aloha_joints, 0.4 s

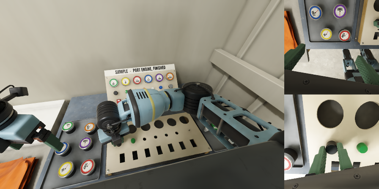R joints 86 6 -92 102 -106 89 82, 333 51 940, 0 0 -100, 25 -97 0, 24. L joints 97 62 -67 139 104 -104 64, 286 250 1120, -1 0 -100, -24 -97 1, 110. Torso joints 504. Base. Head -11 44. Camera 112 -16 1433, 71 -14 -69, -20 -98 0
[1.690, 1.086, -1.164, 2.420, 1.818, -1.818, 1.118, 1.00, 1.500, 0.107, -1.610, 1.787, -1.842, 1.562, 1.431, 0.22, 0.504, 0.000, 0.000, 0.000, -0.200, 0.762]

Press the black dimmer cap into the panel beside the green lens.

[1.689, 1.086, -1.165, 2.420, 1.818, -1.818, 1.118, 1.00, 1.499, 0.107, -1.610, 1.788, -1.842, 1.562, 1.432, 0.32, 0.504, 0.000, 0.000, 0.000, -0.200, 0.761]
